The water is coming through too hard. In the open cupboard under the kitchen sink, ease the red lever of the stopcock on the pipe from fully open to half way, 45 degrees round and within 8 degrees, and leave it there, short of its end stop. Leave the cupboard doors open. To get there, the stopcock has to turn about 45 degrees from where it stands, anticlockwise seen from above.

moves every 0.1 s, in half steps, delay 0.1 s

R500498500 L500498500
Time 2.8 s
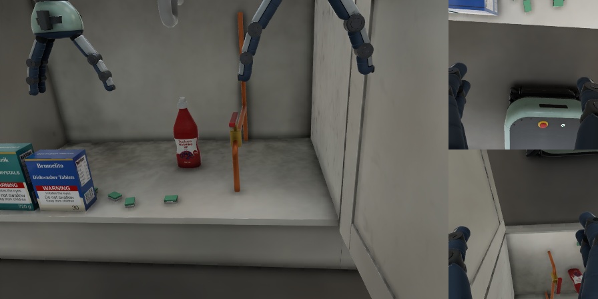C522 R529515353500600500401500511126t500425646i512574647m488574647e521441333 L429524406500600500599500488126t500575645i512426647m488426647e427453384

R500504500 L500504500
R500518500e500520500 L500518500e500520500
R500536500e500538500 L500538500e500538500
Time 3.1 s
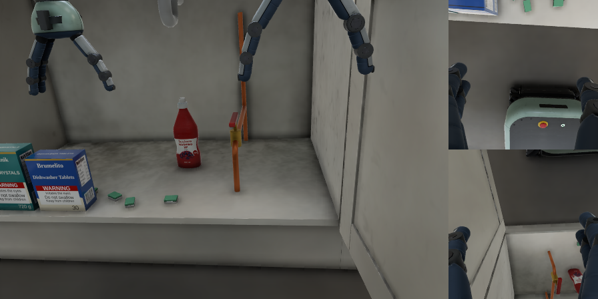C522 R529515353500600500401500512126t500425646i512574647m488574647e521442333 L429525406500600500599500488126t500575645i512426647m488426647e427454384

R500552500e500554500 L500552500e500554500
R500556500e500558500 L500556500e500558500
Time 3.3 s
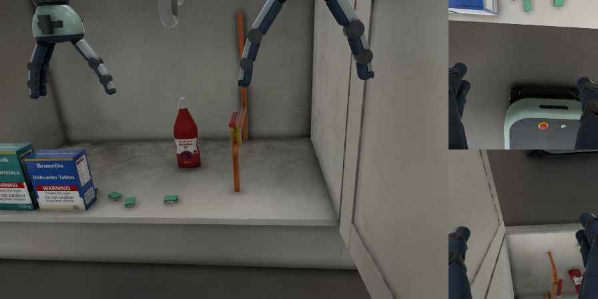C522 R529517353500600500401500512126t500425646i512574647m488574647e521444333 L429527406500600500599500488126t500575645i512426647m488426647e427456384

R500552500e500556500 L500552500e500554500
R500538500 L500538500
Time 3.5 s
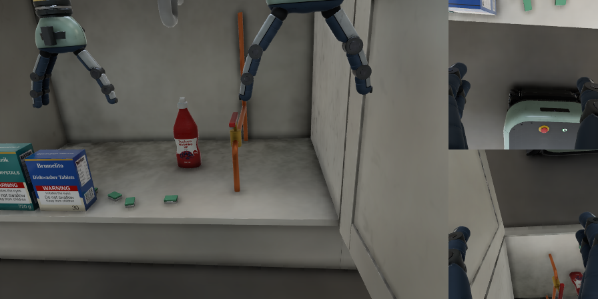C522 R529522353500600500401500512126t500425646i512574647m488574647e521449333 L429532406500600500599500488126t500575645i512426647m488426647e427460384

hold
hold
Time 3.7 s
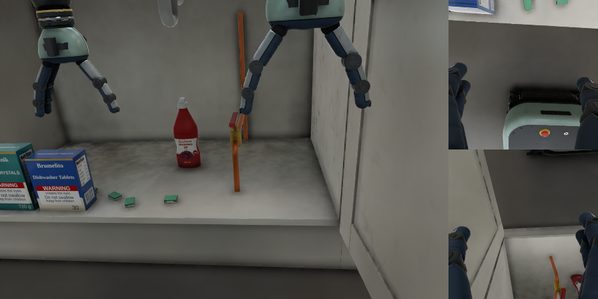C522 R529526353500600500401500512126t500425646i512574647m488574647e521453333 L429536406500600500599500488126t500575645i512426647m488426647e427465384

hold
hold
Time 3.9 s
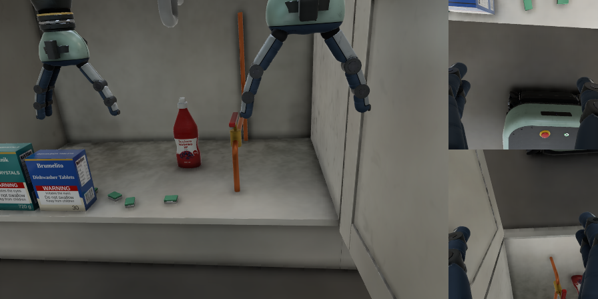C522 R529527353500600500401500512126t500425646i512574647m488574647e521454333 L429537406500600500599500488126t500575645i512426647m488426647e427465384

hold
R494506520504500499500t500504500i500496500m500496500
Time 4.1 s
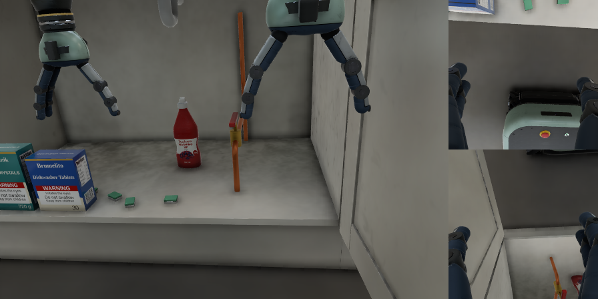C522 R529527353500600500401500512126t500425646i512574647m488574647e521454333 L429537406500600500599500488126t500575645i512426647m488426647e427465384

R486514543511500498500t500512500i500488500m500488500
R476524574520500498500
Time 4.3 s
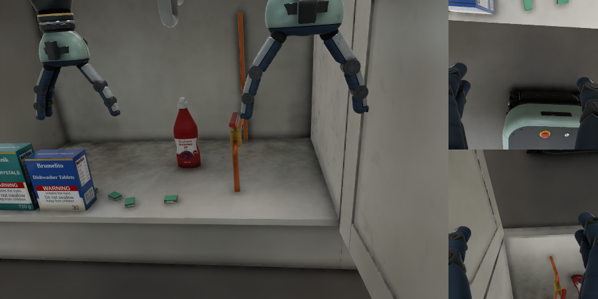C522 R528528356500600502401500512121t500430646i512568647m488568647e521455334 L429537406500600500599500488126t500575645i512426647m488426647e427465384

R468532595526500498500t500510499i500490499m500490499
R464536612530500497500t500507499i500490499m500490499
